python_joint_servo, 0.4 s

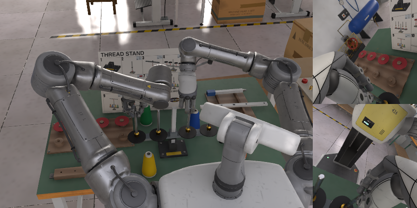R joints 94 36 -66 84 136 -102 -91, 556 -25 226, 0 0 -100, -97 23 0, 2, tips 17 41 134, 26 60 135, 7 58 135, -11 43 71. L joints 115 58 -102 131 89 -96 150, 555 185 227, 0 0 -100, -52 -85 0, 3, tips 17 -40 135, 25 -57 136, 7 -60 136, -11 -43 71. Torso joints 560. Base. Camera -358 210 1028, 76 -9 -64, -12 -99 -1
right.servo_j([1.638, 0.627, -1.158, 1.469, 2.366, -1.784, -1.589])
right.gripper.move(0.002)
right.move_thumb(0.017, 0.041, 0.134)
right.move_index(0.026, 0.060, 0.135)
right.move_middle(0.007, 0.058, 0.135)
right.move_ring(-0.011, 0.043, 0.071)
left.servo_j([2.013, 1.004, -1.772, 2.290, 1.549, -1.680, 2.613])
left.gripper.move(0.003)
left.move_thumb(0.017, -0.040, 0.135)
left.move_index(0.025, -0.057, 0.136)
left.move_middle(0.007, -0.060, 0.136)
left.move_ring(-0.011, -0.043, 0.071)
torso.move(0.560)
base.move(0.000, 0.000, 0.000)

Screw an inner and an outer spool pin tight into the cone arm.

right.servo_j([1.635, 0.709, -1.178, 1.550, 2.377, -1.605, -1.391])
right.gripper.move(0.001)
right.move_thumb(0.017, 0.048, 0.132)
right.move_index(0.025, 0.056, 0.134)
right.move_middle(0.007, 0.055, 0.134)
right.move_ring(-0.011, 0.044, 0.066)
left.servo_j([1.999, 1.081, -1.782, 2.371, 1.390, -1.590, 2.399])
left.gripper.move(0.000)
left.move_thumb(0.017, -0.048, 0.132)
left.move_index(0.025, -0.055, 0.135)
left.move_middle(0.007, -0.054, 0.134)
left.move_ring(-0.011, -0.043, 0.066)
torso.move(0.559)
